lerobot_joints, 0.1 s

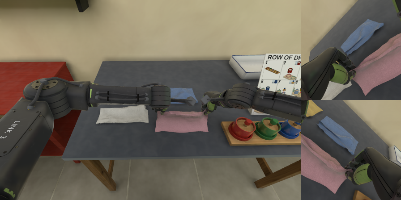R joints 84 62 -99 112 51 -54 59, 504 -252 84, 0 1 -100, 100 10 0, 0, tips 16 36 123, 24 47 125, 4 46 125, -13 47 121, -28 49 109. L joints 83 11 -97 94 44 -77 85, 504 -56 82, 1 0 -100, -99 11 -1, 0, tips 16 -39 123, 21 -53 126, 4 -54 125, -12 -47 122, -28 -49 110. Torso joints 405. Base. Head 0 46. Camera 104 -2 574, 69 0 -72, 0 -100 0
{"right_j1.pos": 84.5, "right_j2.pos": 61.9, "right_j3.pos": -99.1, "right_j4.pos": 112.3, "right_j5.pos": 50.6, "right_j6.pos": -54.4, "right_j7.pos": 59.3, "right_grip.pos": 0, "right_thumb_x.pos": 15.7, "right_thumb_y.pos": 36.4, "right_thumb_z.pos": 123.5, "right_index_x.pos": 24.2, "right_index_y.pos": 47.2, "right_index_z.pos": 124.7, "right_middle_x.pos": 4.0, "right_middle_y.pos": 45.9, "right_middle_z.pos": 124.8, "right_ring_x.pos": -12.6, "right_ring_y.pos": 46.7, "right_ring_z.pos": 121.5, "right_little_x.pos": -27.8, "right_little_y.pos": 49.1, "right_little_z.pos": 109.4, "left_j1.pos": 82.6, "left_j2.pos": 10.7, "left_j3.pos": -96.9, "left_j4.pos": 94.5, "left_j5.pos": 44.2, "left_j6.pos": -77.1, "left_j7.pos": 85.3, "left_grip.pos": 0, "left_thumb_x.pos": 15.6, "left_thumb_y.pos": -38.9, "left_thumb_z.pos": 123.0, "left_index_x.pos": 20.5, "left_index_y.pos": -53.1, "left_index_z.pos": 125.5, "left_middle_x.pos": 3.9, "left_middle_y.pos": -53.7, "left_middle_z.pos": 125.1, "left_ring_x.pos": -12.2, "left_ring_y.pos": -47.1, "left_ring_z.pos": 121.9, "left_little_x.pos": -28.1, "left_little_y.pos": -48.9, "left_little_z.pos": 109.6, "t1.pos": 404.7, "forward.pos": 0.0, "left.pos": 0.0, "turn_left.pos": 0.0, "pan.pos": 0.0, "tilt.pos": 46.1}

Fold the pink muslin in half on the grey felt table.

{"right_j1.pos": 83.4, "right_j2.pos": 59.8, "right_j3.pos": -99.1, "right_j4.pos": 108.5, "right_j5.pos": 50.4, "right_j6.pos": -52.7, "right_j7.pos": 58.6, "right_grip.pos": 0, "right_thumb_x.pos": 17.2, "right_thumb_y.pos": 54.4, "right_thumb_z.pos": 116.6, "right_index_x.pos": 19.8, "right_index_y.pos": 36.3, "right_index_z.pos": 119.7, "right_middle_x.pos": 4.2, "right_middle_y.pos": 42.1, "right_middle_z.pos": 122.3, "right_ring_x.pos": -12.6, "right_ring_y.pos": 46.6, "right_ring_z.pos": 121.5, "right_little_x.pos": -27.8, "right_little_y.pos": 49.7, "right_little_z.pos": 109.4, "left_j1.pos": 82.2, "left_j2.pos": 10.0, "left_j3.pos": -97.7, "left_j4.pos": 90.8, "left_j5.pos": 44.1, "left_j6.pos": -74.2, "left_j7.pos": 83.8, "left_grip.pos": 0, "left_thumb_x.pos": 17.5, "left_thumb_y.pos": -54.3, "left_thumb_z.pos": 116.7, "left_index_x.pos": 19.8, "left_index_y.pos": -41.0, "left_index_z.pos": 120.4, "left_middle_x.pos": 4.3, "left_middle_y.pos": -48.1, "left_middle_z.pos": 122.3, "left_ring_x.pos": -12.2, "left_ring_y.pos": -46.9, "left_ring_z.pos": 121.8, "left_little_x.pos": -28.0, "left_little_y.pos": -48.9, "left_little_z.pos": 109.6, "t1.pos": 403.0, "forward.pos": 0.0, "left.pos": 0.0, "turn_left.pos": 0.0, "pan.pos": 0.0, "tilt.pos": 46.1}
